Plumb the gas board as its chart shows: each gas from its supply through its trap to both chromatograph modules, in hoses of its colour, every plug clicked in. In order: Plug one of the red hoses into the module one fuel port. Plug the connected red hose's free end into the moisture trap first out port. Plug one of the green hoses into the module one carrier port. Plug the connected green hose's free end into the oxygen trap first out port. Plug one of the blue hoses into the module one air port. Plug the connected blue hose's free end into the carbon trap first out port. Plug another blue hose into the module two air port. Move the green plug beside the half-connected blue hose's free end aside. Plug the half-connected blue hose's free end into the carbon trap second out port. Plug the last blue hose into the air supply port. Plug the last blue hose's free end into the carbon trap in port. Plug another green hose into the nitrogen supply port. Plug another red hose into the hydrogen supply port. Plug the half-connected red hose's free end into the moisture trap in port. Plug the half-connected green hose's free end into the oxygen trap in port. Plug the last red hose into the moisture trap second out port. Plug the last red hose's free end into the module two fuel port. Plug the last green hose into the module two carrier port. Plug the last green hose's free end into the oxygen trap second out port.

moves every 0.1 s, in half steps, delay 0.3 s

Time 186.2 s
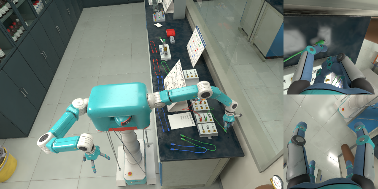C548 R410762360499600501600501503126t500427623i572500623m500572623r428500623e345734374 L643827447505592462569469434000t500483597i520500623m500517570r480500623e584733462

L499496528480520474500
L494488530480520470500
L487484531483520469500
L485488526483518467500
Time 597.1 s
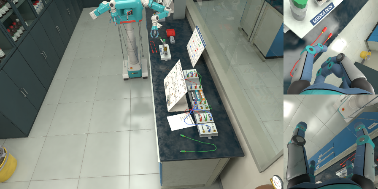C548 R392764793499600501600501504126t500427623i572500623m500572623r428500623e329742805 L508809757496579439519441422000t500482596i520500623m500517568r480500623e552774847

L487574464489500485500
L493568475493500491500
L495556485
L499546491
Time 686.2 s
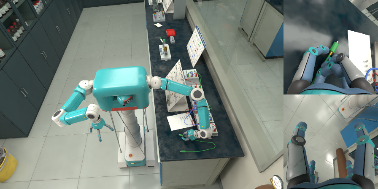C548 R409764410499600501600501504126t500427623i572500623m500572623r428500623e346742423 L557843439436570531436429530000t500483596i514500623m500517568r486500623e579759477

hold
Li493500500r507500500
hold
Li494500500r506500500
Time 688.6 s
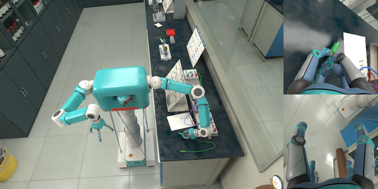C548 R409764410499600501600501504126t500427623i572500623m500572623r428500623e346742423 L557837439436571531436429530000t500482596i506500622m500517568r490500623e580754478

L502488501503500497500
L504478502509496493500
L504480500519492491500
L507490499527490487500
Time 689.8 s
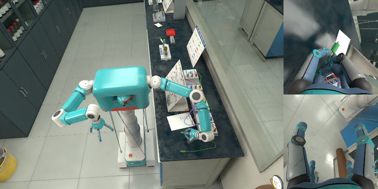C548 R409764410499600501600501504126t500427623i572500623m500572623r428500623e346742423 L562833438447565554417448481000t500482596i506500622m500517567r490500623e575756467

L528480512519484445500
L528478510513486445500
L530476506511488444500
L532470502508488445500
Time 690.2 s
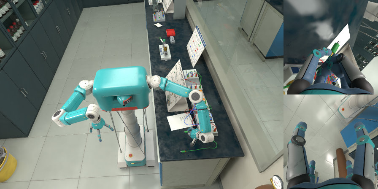C548 R409764410499600501600501504126t500427623i572500623m500572623r428500623e346742423 L568830440464570562409488461000t500483596i506500622m500516568r490500623e575750465

L534464497508488445500
L535458493505488446500
L535452489503488447500
L537448485501490451500
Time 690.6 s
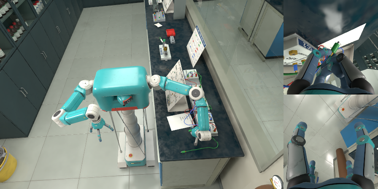C548 R409764410499600501600501504126t500427623i572500623m500572623r428500623e346742423 L577824441492575565419533452000t500482596i506500622m500517568r490500623e574743466

L542446483499492452500
L544450484494492452500
L546474498491494455500
L546504515488494460500
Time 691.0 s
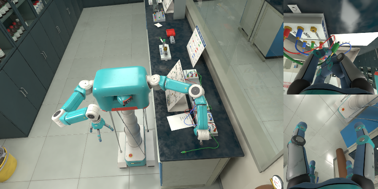C548 R409764410499600501600501504126t500427623i572500623m500572623r428500623e346742423 L585814438513574567438559447000t500482596i506500622m500517568r490500623e573738465

L535530526489496474500
L521542528495498487500
L513540527e504510506
L506532522498500499500e502506501
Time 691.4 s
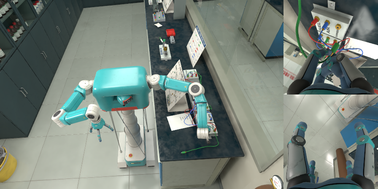C548 R409764410499600501600501504126t500427623i572500623m500572623r428500623e346742423 L595811438533571562462570440000t500482596i506500622m500517568r490500623e574737467

L502518512
hold
L499498502
hold
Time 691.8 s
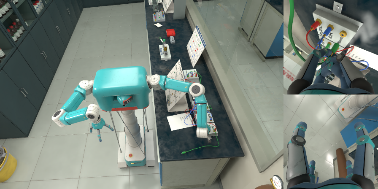C548 R409764410499600501600501504126t500427623i572500623m500572623r428500623e346742423 L598820443535571561465571438000t500482596i506500622m500517568r490500623e575738468

hold
hold
L500500500
L500504500
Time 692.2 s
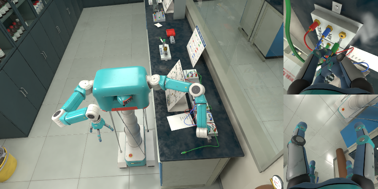C548 R409764410499600501600501504126t500427623i572500623m500572623r428500623e346742423 L598820443535571561465571438000t500483596i506500622m500516568r490500623e575738468

L500508500
L502512501
L500514500
L500514500
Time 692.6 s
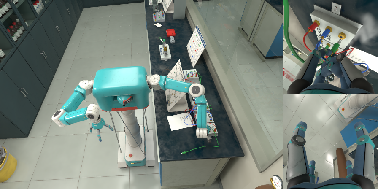C548 R409764410499600501600501504126t500427623i572500623m500572623r428500623e346742423 L598822443535571561465571438000t500482596i506500622m500517568r490500623e575739467

L499512502
L499508502
hold
hold
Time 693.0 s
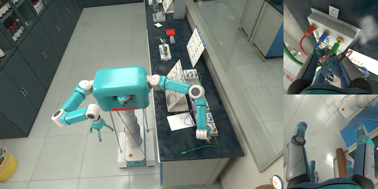C548 R409764410499600501600501504126t500427623i572500623m500572623r428500623e346742423 L598825443535571561465571439000t500482596i506500622m500517567r490500623e574741466

hold
hold
L499504502
L499508502
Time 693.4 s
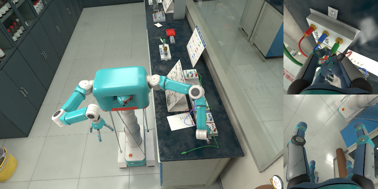C548 R409764410499600501600501504126t500427623i572500623m500572623r428500623e346742423 L598826443535571561465571438000t500483596i506500622m500516568r490500623e574741466

L500510500i501500501r504500500
L500512500i501500502r507500500
L501514503i501500503r510500499
L501516503r510500498
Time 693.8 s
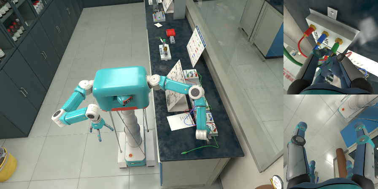C548 R409764410499600501600501504126t500427623i572500623m500572623r428500623e346742423 L598826443535571561465571438000t500482596i507500622m500517568r490500623e574742465

L501520503i496500500r510500497
L501522503i491500497r508500496
L503522503
hold
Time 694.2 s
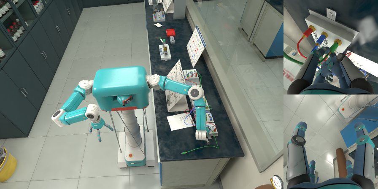C548 R409764410500600501600500504126t500427623i572500623m500572623r428500623e346742423 L597827442536570562466571439000t500482596i512500626m500517568r495500624e574743464

hold
hold
L501522507
L499524508
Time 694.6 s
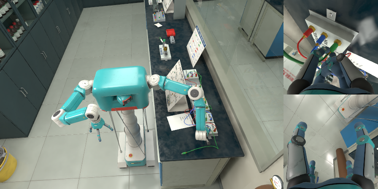C548 R409765410500600501600500504126t500427623i572500623m500572623r428500623e346742423 L597827442536570562466571439000t500482596i512500626m500517568r495500624e573743464

L504502500500500500500r497500499
Lr494500499
Lr492500500
Li493500496r497500498
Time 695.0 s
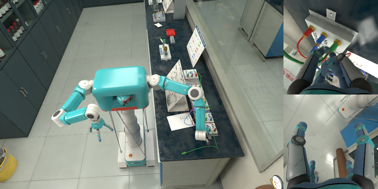C548 R409765410499600501600500504126t500427623i572500623m500572623r428500623e346742423 L597827442536570562466571439000t500482596i511500626m500517568r494500624e573743464

Li493500496r501500499
Li493500497r507500499
hold
L500502504499500502500r508500500
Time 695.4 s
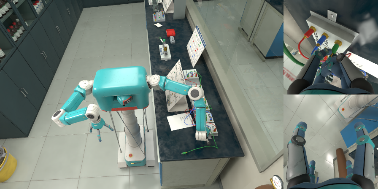C548 R409764410499600501600501504126t500427623i572500623m500572623r428500623e346742423 L598827442536570562466571439000t500483596i505500623m500517568r487500623e573743464

L502504505498500504500r510500499
Li492500496r510500498
L502506505i491500495r513500496
L504508506i490500495r515500493
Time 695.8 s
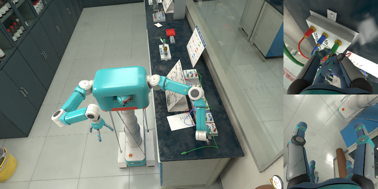C548 R409764410499600501600501504126t500427623i572500623m500572623r428500623e346742423 L598826442535571561466571438000t500482596i506500625m500517568r490500625e574743465

L504508506r515500491
L502508505499502502500
hold
Lr501500498
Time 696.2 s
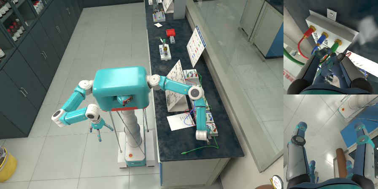C548 R409764410499600501600501504126t500427623i572500623m500572623r428500623e346742423 L598826442535571561465571438000t500482596i509500626m500517568r493500625e574743465

R502498501 Lr500500497
L501506503r500500497
L500504504r504500496
Lr509500495
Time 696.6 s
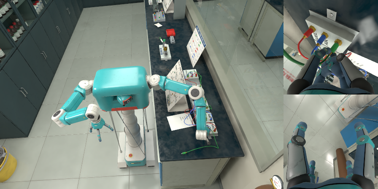C548 R409764410499600501600501504126t500427623i572500623m500572623r428500623e346742423 L598827442535571561465570439000t500482596i507500625m500517568r490500624e574742465

Li492500496r514500495
hold
hold
Lr505500499
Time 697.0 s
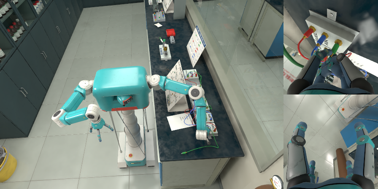C548 R409765410499600501600501504126t500427623i572500623m500572623r428500623e346742423 L598827442535571561465570438000t500482596i504500624m500517568r488500623e574742465

Li510500500r490500499
Li510500501r490500500
Li510500500r490500499
L499500502i511500500r489500499
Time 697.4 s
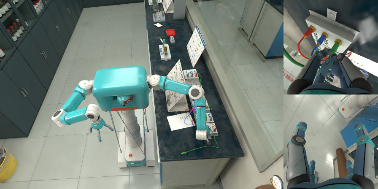C548 R409765410499600501600501504126t500427623i572500623m500572623r428500623e346742423 L598827442535571561465570438000t500483596i506500624m500517568r489500624e574742465

Lr496500499
Li504500499r500500501
Lr503500500
Lr503500500
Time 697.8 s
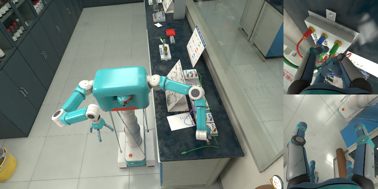C548 R409764410499600501600501504126t500427623i572500623m500572623r428500623e346742423 L598827442535571561464570438000t500482596i518500624m500517568r477500623e574743465

hold
hold
L500494506
L499492508
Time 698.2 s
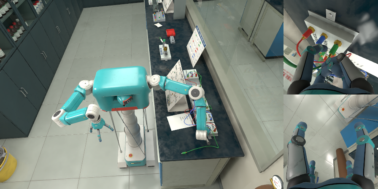C548 R409764410499600501600501504126t500427623i572500623m500572623r428500623e346742423 L598827442535571561464570438000t500482596i519500623m500517567r480500623e574743465

Li501500500
hold
L499496502
hold
Li492500500r509500500
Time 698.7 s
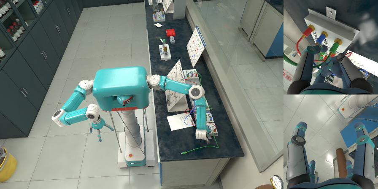C548 R409764410499600501600501504126t500427623i572500623m500572623r428500623e346742423 L598827443535571561464570438000t500482596i520500623m500517568r480500623e574742466

Li490500500r510500500
hold
hold
hold
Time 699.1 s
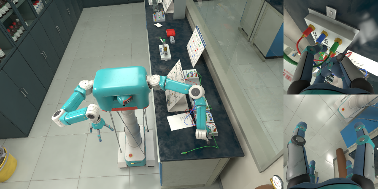C548 R409765410499600501600501504126t500427623i572500623m500572623r428500623e346742423 L597826443535571561464570438000t500482596i517500624m500517568r483500624e574742466

Li497500499
Li497500498
Li496500498
Li496500498
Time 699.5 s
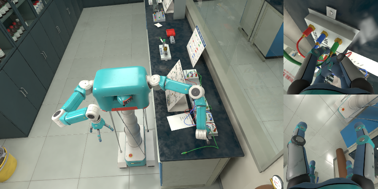C548 R409765410499600501600501504126t500427623i572500623m500572623r428500623e346742423 L597826443535571561464570438000t500483596i511500624m500517568r490500623e574742466

hold
Li498500499
Li499500500
hold
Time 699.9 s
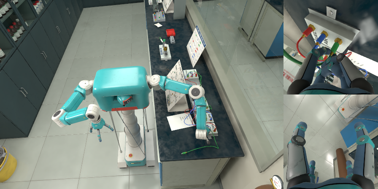C548 R409765410499600501600501504126t500427623i572500623m500572623r428500623e346742423 L598826443535571561464570438000t500482596i509500623m500517568r490500623e574742466

Li495500499r507500498
Li491500498r506500499
Li488500497r507500498
Li487500495r509500497
Li485500492r512500494
Li485500490r515500492
Li488500492r518500489
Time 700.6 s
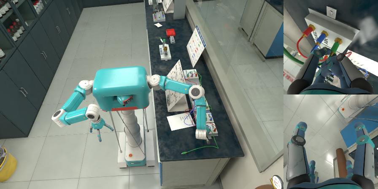C548 R409765410499600501600501504126t500427623i572500623m500572623r428500623e346742423 L597826443535571561464570438000t500483596i507500624m500517568r491500624e574742466

Li491500493r519500488
hold
hold
Li501500500r496500501
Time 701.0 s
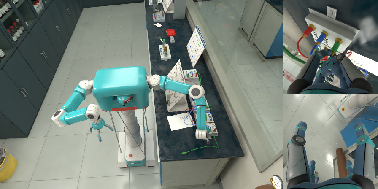C548 R409765410499600501600501504126t500427623i572500623m500572623r428500623e346742423 L597826443535571561464570438000t500482596i505500623m500517568r493500623e574742466

L500500500
Lr497500501
Li499500500
Li498500500r498500502
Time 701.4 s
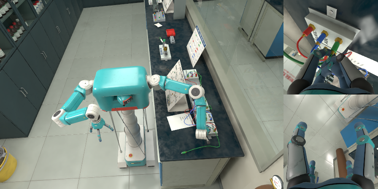C548 R409765410499600501600501504126t500427623i572500623m500572623r428500623e346742423 L597826443535571561464570439000t500483596i506500622m500516568r496500621e574742466

L499502502
L501506503i498500499r498500502
L500510504i498500499r500500501
L500512504r502500499
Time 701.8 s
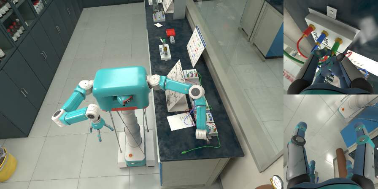C548 R409765410499600501600501504126t500427623i572500623m500572623r428500623e346742423 L598826443535571561464570438000t500482596i505500622m500517568r494500623e574742466

L500514504i501500501r505500497
L500516504i503500502r503500498
L500520504i506500503
L503518503i504500502r502500498
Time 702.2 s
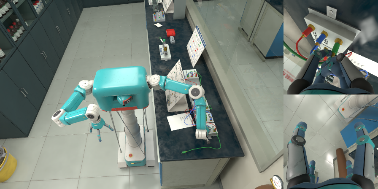C548 R409764410499600501600501504126t500427623i572500623m500572623r428500623e346742423 L598827444535571561465571438000t500482595i503500621m500516568r492500624e574742466

L502514505m500501510r504500497
Li499500499r505500496
Li497500499r506500496
Lm500501510r507500496
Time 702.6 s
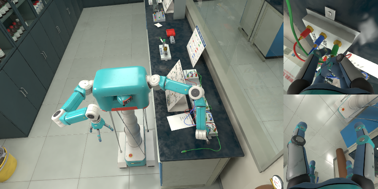C548 R409765410499600501600500504126t500427623i572500623m500572623r428500623e346742423 L598829444535571561465570438000t500481595i508500624m500516567r493500623e574743466

Li497500499r508500496
Li496500497r509500496
L501508503i494500496r510500496
L502504501i494500495
